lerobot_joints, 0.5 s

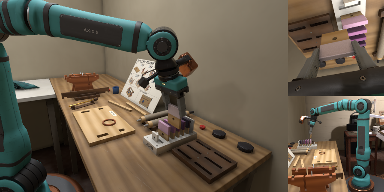R joints 22 -5 105 11 66 -40, 628 -183 169, 29 7 -96, -26 97 -1, 61. Camera 371 -659 386, 28 91 -31, 96 -29 2
{"j1.pos": 21.6, "j2.pos": -5.2, "j3.pos": 105.3, "j4.pos": 10.9, "j5.pos": 66.1, "j6.pos": -40.0, "grip.pos": 56}

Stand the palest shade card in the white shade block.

{"j1.pos": 18.4, "j2.pos": -9.1, "j3.pos": 115.0, "j4.pos": 10.8, "j5.pos": 60.1, "j6.pos": -37.8, "grip.pos": 48}
